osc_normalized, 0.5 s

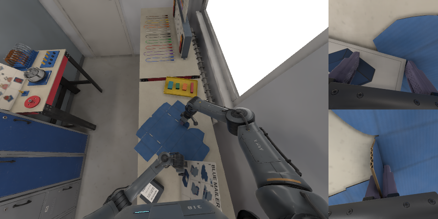R 462 -176 18, -19 20 -96, -65 71 28, 6. L 135 -126 38, -23 -23 -95, 97 -14 -20, 94. Base. Head -4 67. Camera 218 -4 925, 39 -3 -92, -7 -100 0

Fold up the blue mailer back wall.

[0.004, -0.005, 0.000, 0.000, 0.000, 0.000, 1.00, -0.001, -0.006, -0.001, 0.000, 0.000, 0.000, -0.99, 0.000, 0.000, 0.000, 0.000, 0.000]
